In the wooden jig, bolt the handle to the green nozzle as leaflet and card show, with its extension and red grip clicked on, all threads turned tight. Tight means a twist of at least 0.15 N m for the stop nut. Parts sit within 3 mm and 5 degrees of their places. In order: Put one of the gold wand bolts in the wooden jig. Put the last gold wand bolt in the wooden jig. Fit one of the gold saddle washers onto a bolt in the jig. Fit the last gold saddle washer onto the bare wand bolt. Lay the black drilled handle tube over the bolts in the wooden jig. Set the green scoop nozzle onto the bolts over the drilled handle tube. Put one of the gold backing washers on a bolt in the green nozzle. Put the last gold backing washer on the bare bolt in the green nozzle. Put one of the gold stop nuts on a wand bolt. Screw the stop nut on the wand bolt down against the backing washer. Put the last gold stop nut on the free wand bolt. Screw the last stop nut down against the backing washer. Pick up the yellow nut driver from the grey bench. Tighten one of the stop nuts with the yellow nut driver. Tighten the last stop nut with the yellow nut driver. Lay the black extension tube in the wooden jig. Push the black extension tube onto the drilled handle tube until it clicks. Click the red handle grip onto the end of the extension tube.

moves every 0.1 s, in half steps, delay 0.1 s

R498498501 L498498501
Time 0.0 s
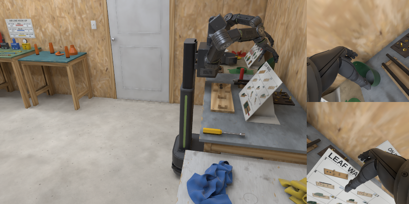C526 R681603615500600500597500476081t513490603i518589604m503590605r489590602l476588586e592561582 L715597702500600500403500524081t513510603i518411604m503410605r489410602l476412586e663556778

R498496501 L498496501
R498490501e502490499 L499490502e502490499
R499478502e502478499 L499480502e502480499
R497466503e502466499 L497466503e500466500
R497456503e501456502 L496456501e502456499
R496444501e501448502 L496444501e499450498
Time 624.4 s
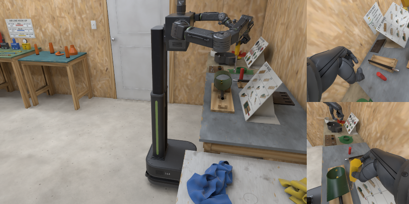C526 R639580644466589531582511557012t512524604i512559605m505538553r491536547l482535543e587560562 L664585734515598485429521568008t515475590i515446592m505464562r492466555l482467550e578550795

R473510615514488500500
R471534609512490498500
R469558601512492498500e527554553
R468574589510494496500
R470588579510496494500
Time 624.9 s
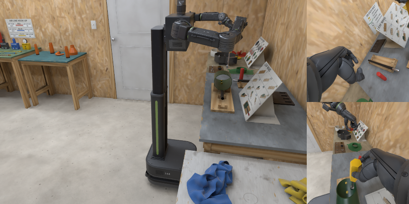C526 R635583669463585536576506565012t512524604i512560605m505538553r491536547l482535543e597564574 L664585734515598485429521568008t515475590i515446592m505464562r492466555l482467550e578550795

R476590559506496494500
R485588534504498494500
R490568512
R494542502
R496516498
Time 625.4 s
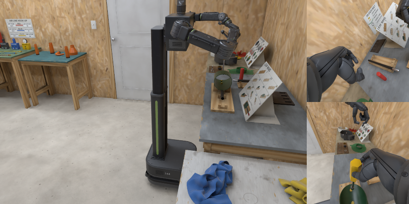C526 R631601681464585538574501567012t511524604i512560605m505538553r491536547l482535543e597576581 L664585734515598485429521568008t515475590i515446592m505464562r492466555l482467550e578550795

hold
hold
hold
hold
hold
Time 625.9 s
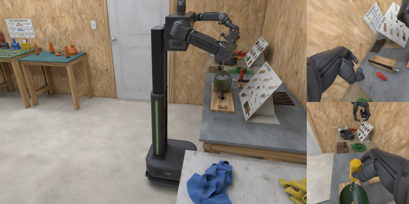C526 R631603681465585539574500567012t511524604i512560605m505538553r491536547l482535543e597578581 L664585734515598485429521568008t515475590i515446592m505464562r492466555l482467550e578550795

R496498494
hold
hold
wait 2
R498504498
R498508498500500502500
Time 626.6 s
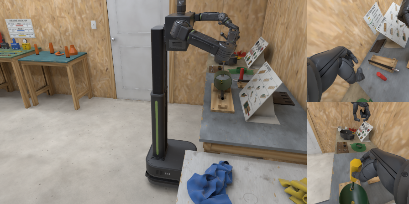C526 R631603681465585539574500567012t511524604i512560605m505538553r491536547l482535543e597578581 L664585734515598485429521568008t515475590i515446592m505464562r492466555l482467550e578550795

R496512498
R496514498
R496514498502502500500
R498514498
R498514498
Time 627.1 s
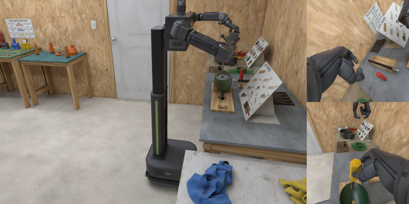C526 R631606681464585539575501567012t511524604i512560605m505538553r491536547l482535543e596579581 L664585734515598485429521568008t515475590i515446592m505464562r492466555l482467550e578550795

R498514498
hold
hold
R496500500
hold
hold
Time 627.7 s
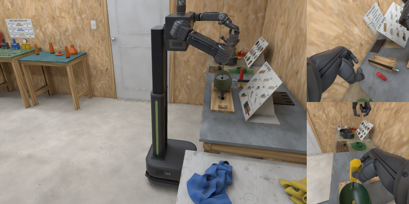C526 R631609681464585540575500566012t511524604i512560605m505538553r491536547l482535543e595581581 L664585734515598485429521568008t515475590i515446592m505464562r492466555l482467550e578550795

hold
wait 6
R496500498t507537480i510455473
R494502500
R494504500
R494506500
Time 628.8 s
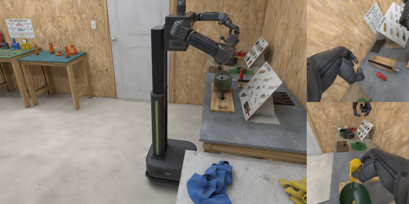C526 R630609681464585540575500566012t513524604i512559605m505538553r491536547l482535543e595581581 L664585734515598485429521568008t515475590i515446592m505464562r492466555l482467550e578550795

R496506500
R496506498
R498506498
R498506498
R498506498
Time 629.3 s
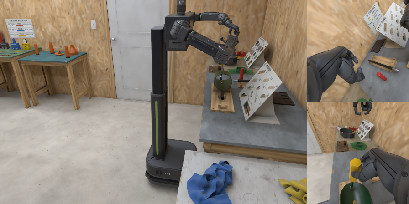C526 R630611681464585540575500566012t513524604i512559605m505538553r491536547l482535543e595582581 L664585734515598485429521568008t515475590i515446592m505464562r492466555l482467550e578550795

R496506498
R496506498
R496506498
R498498498
hold
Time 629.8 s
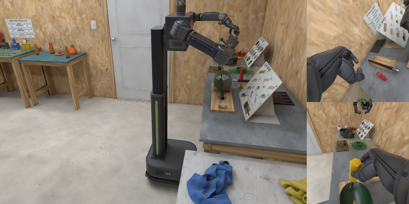C526 R630612681465585540575500566012t514524604i512559605m505538553r491536547l482535543e595582581 L663585734515598485429521568008t515475590i515446592m505464562r492466555l482467550e578550795

Rt503538479
hold
R496498498
hold
R494498498
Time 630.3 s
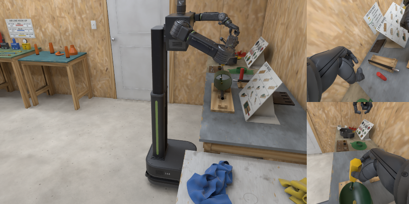C526 R630612681464585540575500566012t513524604i512559605m505538553r491536547l482535543e595582581 L664585734515598485429521568008t515475590i515446592m505464562r492466555l482467550e578550795

R494498498
R492498498498498498500
R490498498
R490498498
R492496498
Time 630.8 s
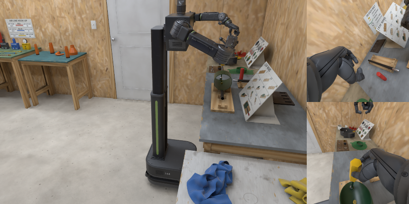C526 R629612681465585539574500567012t512524604i512559605m505538553r491536547l482535543e595582581 L664585734515598485429521568008t515475590i515446592m505464562r492466555l482467550e578550795

R494494498
R494492498
R496492498
hold
hold
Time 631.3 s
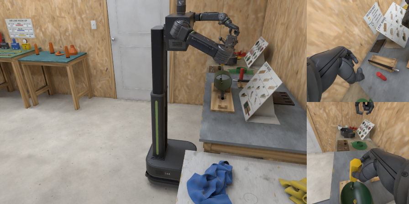C526 R629611681465585538574500567012t512524604i512559605m505538553r491536547l482535543e595582581 L664585734515598485429521568008t515475590i515446592m505464562r492466555l482467550e578550795

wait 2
R498498500
R500498500
R502498500502500500500
hold
R502498498
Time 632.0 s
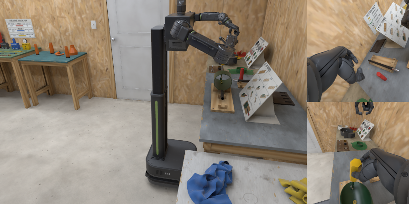C526 R629611682465585539574500567012t512524604i512559605m505538553r491536547l482535543e595582581 L664585734515598485429521568008t515475590i515446592m505464562r492466555l482467550e578550795

hold
R502498498
R500500498
hold
R498502498
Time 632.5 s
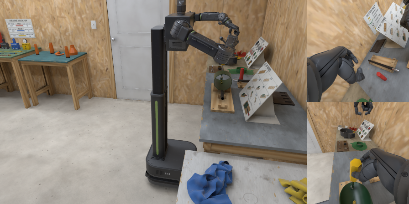C526 R630611682465585539574500567012t512524604i512559605m505538553r491536547l482535543e595582581 L664585734515598485429521568008t515475590i515446592m505464562r492466555l482467550e578550795

R498504498
hold
R496502498
R496502498
R496504498
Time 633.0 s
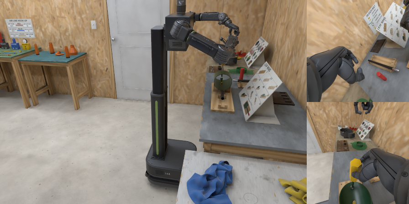C526 R630612682465585539574500567012t512524604i512559605m505538553r491536547l482535543e595582581 L664585734515598485429521568008t515475590i515446592m505464562r492466555l482467550e578550795

hold
R498504498
hold
R498502500
R496504500
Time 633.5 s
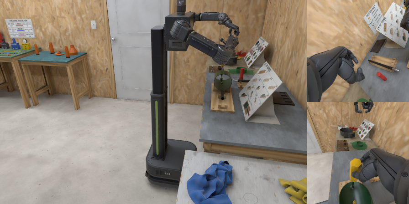C526 R630613682465585539574500567012t512524604i512559605m505538553r491536547l482535543e595583581 L664585734515598485429521568008t515475590i515446592m505464562r492466555l482467550e578550795

R498498498
hold
R498498498
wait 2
R496498498
hold
R496500498500506500500
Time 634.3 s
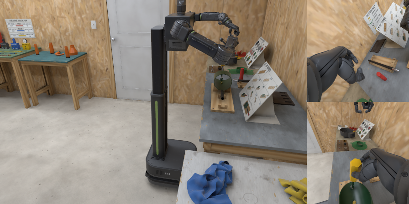C526 R630613682465585539574500567012t512524604i512559605m505538553r491536547l482535543e595583581 L664585734515598485429521568008t515475590i515446592m505464562r492466555l482467550e578550795

R496500498500514500500
R496502496500522500500
R496502496500524500500
R494502496500524500500
R496500498500526500500
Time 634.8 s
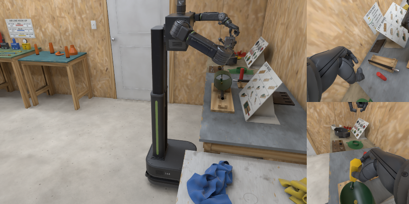C526 R630613681470585543582500558012t512524604i512559605m505538553r491536547l482535543e594584580 L663585734515598485429521568008t515475590i515446592m505464562r492466555l482467550e578550795

R496502498500526500500
R496502498500526500500
R496502496500526500500
R496500496500526500500
R496500496500526500500
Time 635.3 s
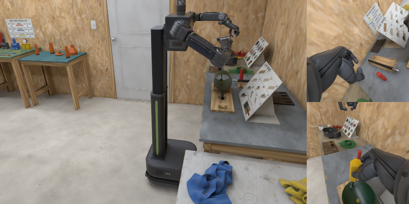C526 R630613681478585548591500541012t512524604i512559605m505538553r491536547l482535543e592587580 L663585734515598485429521568008t515475590i515446592m505464562r492466555l482467550e578550795

R496502498500524500500
R496502498500524500500
R496502498500526500500
R496502498500526500500
R496502498500526500500
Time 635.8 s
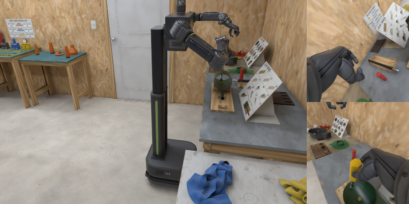C526 R630613681488585551597500523012t512524604i512559605m505538553r491536547l482535543e590591582 L663585734515598485429521568008t515475590i515446592m505464562r492466555l482467550e578550795

R496502498500526500500
R496502498500526500500
R496502498500526500500
R494502498500526500500
R494502500500526500500
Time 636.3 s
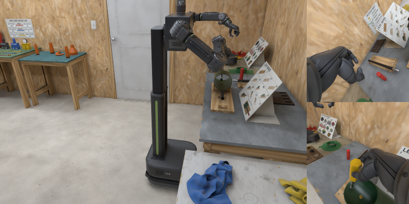C526 R630613681498585553600500504012t512524604i512559605m505538553r491536547l482535543e589595585 L663585734515598485429521568008t515475590i515446592m505464562r492466555l482467550e578550795

R494502498500524500500
R496502498498524500500
R494502500498524502500
R494502500500526502500
R494504500500526500500
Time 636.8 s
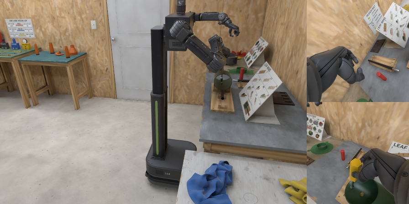C526 R630613681507585553599500486012t512524604i512559605m505538553r491536547l482535543e589598589 L663585734515598485429521568008t515475590i515446592m505464562r492466555l482467550e578550795

R496502498500526500500
R498502496498526502500
R498502496498526502500
R496502496498526502500
R496502496498520502500
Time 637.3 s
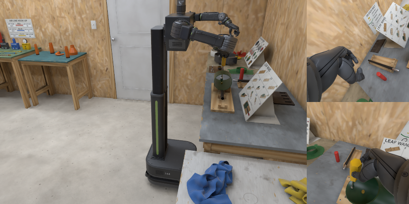C526 R630613681518584551595500467012t512524604i512559605m505538553r491536547l482535543e605570591 L664585734515598485429521568008t515475590i515446592m505464562r492466555l482467550e578550795

hold
hold
hold
hold
hold
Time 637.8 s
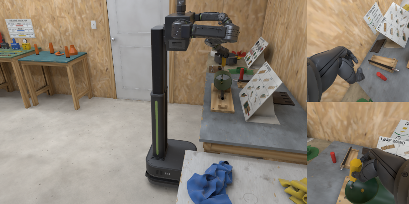C526 R630613681521585548592500461012t512524604i512559605m505538553r491536547l482535543e609556597 L664585733515598485429521568008t515475590i515446592m505464562r492466555l482467550e578550795

R496498500500496500500
R496500502500494500500
R498500502500492500500
R498500500502490500500
R498500500502490500500
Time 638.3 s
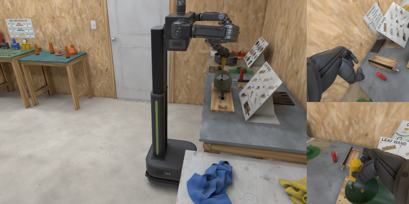C526 R630613681519585549593500463012t512524604i512559605m505538553r491536547l482535543e608556597 L664585734515598485429521568008t515475590i515446592m505464562r492466555l482467550e578550795

R496498500500490500500
R496498500e500492498
R496496500
R496496500502502500500
R496496500502506500500
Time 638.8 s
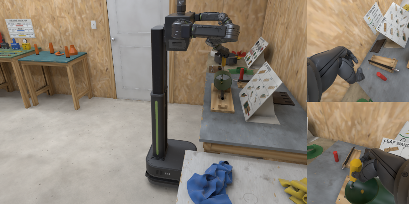C526 R630613681517585550595500468012t512524604i512559605m505538553r491536547l482535543e608555595 L664585734515598485429521568008t515475590i515446592m505464562r492466555l482467550e578550795

R496496498500508500500t506537480i510455472
R496496498500508500500
R496496498
R498494498
R498494498500498500500
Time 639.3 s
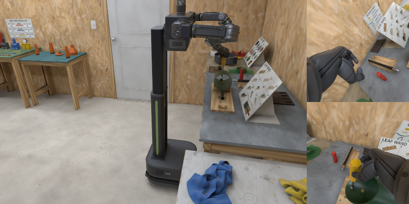C526 R630612681519585549593500463012t512524604i512559605m505538553r491536547l482535543e608555596 L664585734515598485429521568008t515475590i515446592m505464562r492466555l482467550e578550795

R498492498500496500500
R498490498500496500500
R498486498
hold
hold
